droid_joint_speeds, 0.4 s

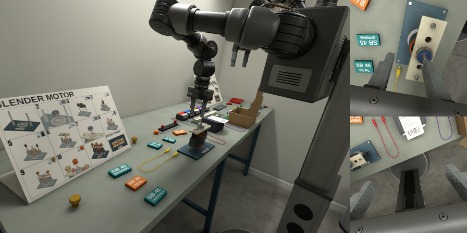R joints 142 12 -118 128 -46 31 -154, 375 -94 416, 0 0 -100, 0 -100 0, 110. L joints 97 25 -116 130 -68 -9 112, 383 184 180, 0 0 -100, -98 -18 0, 45. Torso joints 900. Base. Camera -152 878 447, 66 -68 -32, -68 -72 11

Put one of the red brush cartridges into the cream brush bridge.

[0.00, 0.01, 0.00, 0.02, 0.00, -0.01, 0.01, 0.00, -0.08, -0.05, -0.01, -0.91, 0.08, 0.28, -0.79, 0.59, 0.002, 0.000, 0.000, 0.000]
